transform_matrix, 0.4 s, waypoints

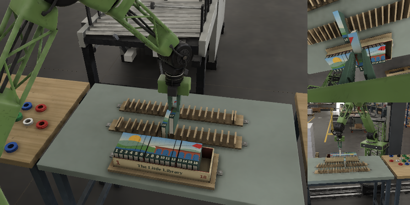R 809 -69 186, -4 -2 -100, 59 -81 0, 18. Base. Camera 199 -758 933, 48 64 -61, 77 -63 -6
matrix: 0.810 0.586 -0.035 0.809 0.585 -0.810 -0.023 -0.069 -0.042 -0.002 -0.999 0.186; gripper: 0.018
base: 0.000 0.000 0.000

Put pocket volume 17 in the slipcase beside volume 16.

matrix: 0.809 0.586 -0.054 0.804 0.584 -0.811 -0.041 -0.228 -0.068 0.002 -0.998 0.172; gripper: 0.010
